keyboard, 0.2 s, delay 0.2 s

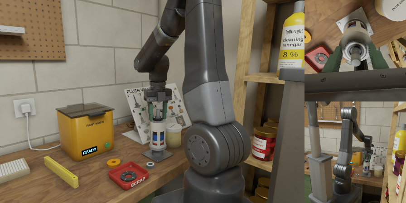R 24 237 776, 0 100 0, 94 0 34, 51. Base. Camera 417, 0 21 98, 100 0 0

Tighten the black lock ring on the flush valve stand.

> r1 q26
